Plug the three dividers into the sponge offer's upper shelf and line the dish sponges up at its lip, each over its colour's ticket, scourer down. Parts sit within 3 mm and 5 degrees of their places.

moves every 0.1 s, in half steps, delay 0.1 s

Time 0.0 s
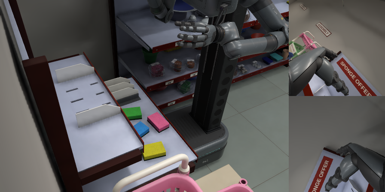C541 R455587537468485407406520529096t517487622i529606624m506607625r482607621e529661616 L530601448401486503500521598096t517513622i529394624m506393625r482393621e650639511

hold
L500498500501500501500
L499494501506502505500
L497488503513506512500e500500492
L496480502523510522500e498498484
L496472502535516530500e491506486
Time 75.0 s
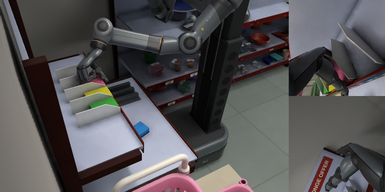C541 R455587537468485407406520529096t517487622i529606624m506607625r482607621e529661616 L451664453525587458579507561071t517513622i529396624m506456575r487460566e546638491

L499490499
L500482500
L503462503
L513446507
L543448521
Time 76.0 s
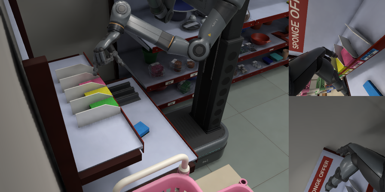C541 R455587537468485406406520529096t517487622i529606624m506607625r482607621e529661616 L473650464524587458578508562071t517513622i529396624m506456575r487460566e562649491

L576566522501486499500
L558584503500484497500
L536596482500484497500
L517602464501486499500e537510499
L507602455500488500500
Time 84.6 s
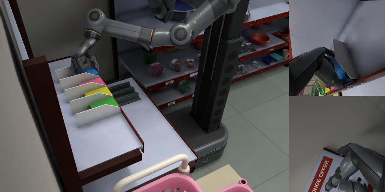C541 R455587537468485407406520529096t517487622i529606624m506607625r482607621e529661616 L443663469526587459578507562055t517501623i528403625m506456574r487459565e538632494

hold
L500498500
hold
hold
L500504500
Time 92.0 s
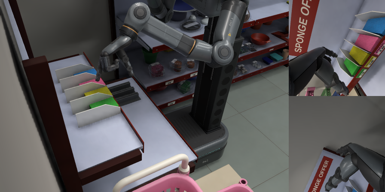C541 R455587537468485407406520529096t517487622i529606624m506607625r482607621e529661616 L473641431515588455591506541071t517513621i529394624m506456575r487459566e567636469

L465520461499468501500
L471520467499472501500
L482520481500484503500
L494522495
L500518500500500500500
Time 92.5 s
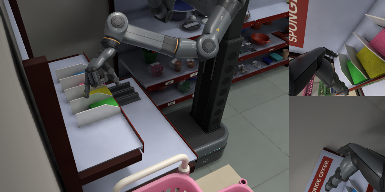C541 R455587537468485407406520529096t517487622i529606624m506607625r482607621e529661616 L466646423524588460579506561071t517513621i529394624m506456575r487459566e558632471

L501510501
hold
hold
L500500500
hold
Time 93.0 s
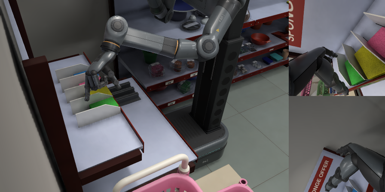C541 R455587537468485407406520529096t517487622i529606624m506607625r482607621e529661616 L466649423524588460579506561071t517513621i529394624m506456575r487459566e558633471

hold
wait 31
L500506500
L500518500
L500534500
L500548500
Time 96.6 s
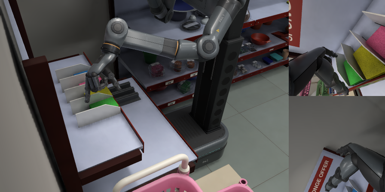C541 R455587537468485407406520529096t517487622i529606624m506607625r482607621e529661616 L466653423524588460579506561071t517513621i529394624m506456575r487459566e559634472

L500552500
L500548500
L499536501
L499524501
L500512500
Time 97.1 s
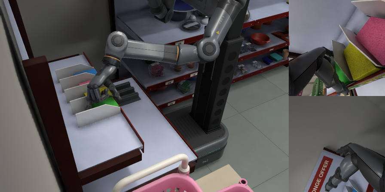C541 R455587537468485407406520529096t517487622i529606624m506607625r482607621e529661616 L466664423524588460579506561071t517513621i529394624m506456575r487459566e560637474

hold
hold
Lt500491502i500503501
Li500505501
hold
Li499505501
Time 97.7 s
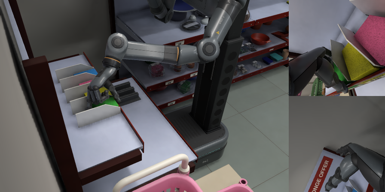C541 R455587537468485407406520529096t517487622i529606624m506607625r482607621e529661616 L466664423524588460579506561062t517506623i529399625m506456575r487459566e560637474

Lt500495501
Lt500494501i500505501m500500498r500500498
Lm500500497r500500497
L500496500
L501492501t500497500m500500497r500500497
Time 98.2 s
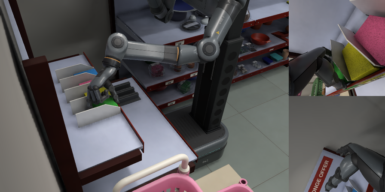C541 R455587537468485407406520529096t517487622i529606624m506607625r482607621e529661616 L466664423524588460579506561055t516502624i528403626m506456572r487459564e560637474

L504492498500504500500i500502500m500500497
L506496497500506500500t500497500
L504498498
hold
Lm500500501r500500501
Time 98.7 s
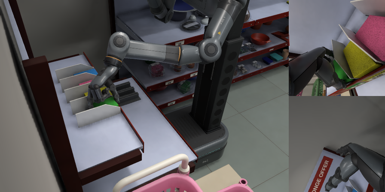C541 R455587537468485407406520529096t517487622i529606624m506607625r482607621e529661616 L467663423523588459580506559053t516500624i528404625m506456569r487459562e562638473

Lt500499500m500500502
Li500501500r500500502
Lm500500502
L501500501
L501504501m500500502r500500501
L501506501t501500500i500501500
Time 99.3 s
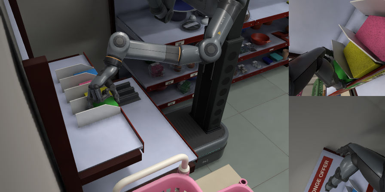C541 R455587537468485407406520529096t517487622i529606624m506607625r482607621e529661616 L467663423523588459580506559054t516500624i528403625m506456572r487459564e562638473

L501506501t500505500i500497500r500500502
L501504501t501511499i501493499m500500502r500500502
Lt500511499i501492499
Lt500508498r500500501
L500500500t500503499
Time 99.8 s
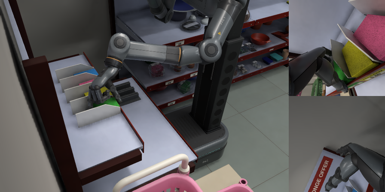C541 R455587537468485407406520529096t517487622i529606624m506607625r482607621e529661616 L467664423523588459581506559069t517511622i529395624m506456574r487460566e562638473

hold
L499500499
L499494499
L497486500
L500472500
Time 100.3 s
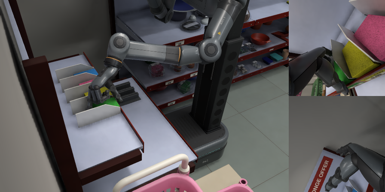C541 R455587537468485407406520529096t517487622i529606624m506607625r482607621e529661616 L467663423523588459580506559071t517513622i529394624m506456575r487460567e562638473

L501456501e498486487
L522450512
L556456528
L580466540500502500500
L589468543
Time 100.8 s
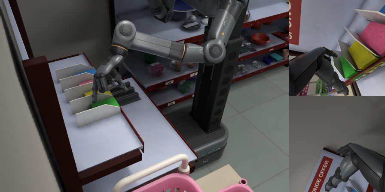C541 R454587537468485407406520529096t517487622i529606624m506607625r482607621e529661616 L474653427522588459581507559071t517513622i529394624m506456575r487460567e566638471

L582460539500508500500
L566448532500520497500
L549444524500530497500
L534450516501534499500
L524458512500536500500
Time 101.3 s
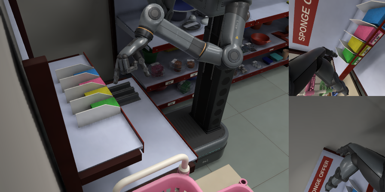C541 R455587537468485406406520529096t517487622i529606624m506607625r482607621e529661616 L491640436515588455590507544071t517513622i529394624m506456575r487460567e583642470

L520466508500536500500
L517472505500534500500
L514472505500534500500
L513476507500530500500
L511480505500524500500
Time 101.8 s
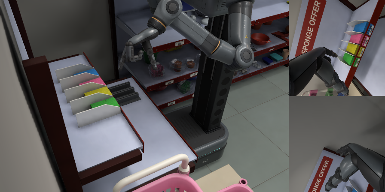C541 R455587537468485407406520529096t517487622i529606624m506607625r482607621e529661616 L496632438499588453599507512071t517513622i529394624m506456575r487460567e592641467

L507488504500514500500
L501494501500506500500
hold
hold
hold
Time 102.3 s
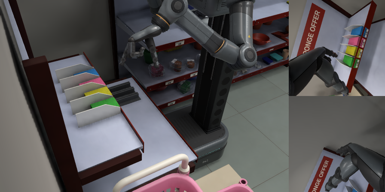C541 R455587537468485407406520529096t517487622i529606624m506607625r482607621e529661616 L497630439495588453600507503071t517513622i529394624m506456575r487460567e594640466

hold
hold
hold
hold
hold
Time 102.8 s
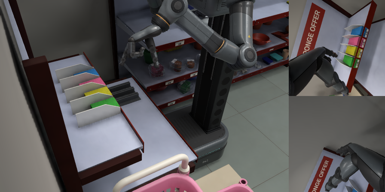C541 R455587537468485407406520529096t517487622i529606624m506607625r482607621e529661616 L497630438495588453600507503071t517513622i529394624m506456575r487460567e594640466

hold
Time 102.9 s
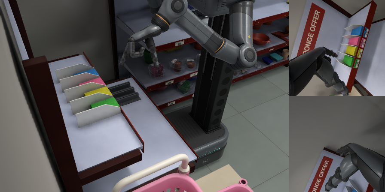C541 R455587537468485407406520529096t517487622i529606624m506607625r482607621e529661616 L497630438495588453600507503071t517513622i529394624m506456575r487460567e594640466

hold
hold
hold
hold
hold
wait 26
done
